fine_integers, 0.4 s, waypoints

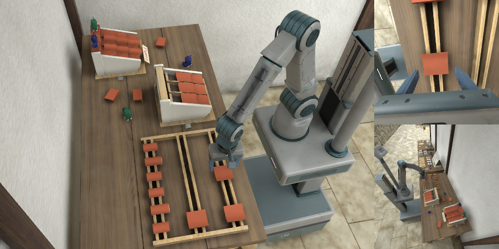R 402 164 69, 0 -1 -100, 100 -6 0, 80. Base. Camera 690 794 1169, -14 -60 -79, -97 23 1
40213,16412,6911,22786,21563,-85,7984,0,0,0

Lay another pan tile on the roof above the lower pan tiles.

40191,17316,6118,22786,21595,-33,7985,22,0,-4
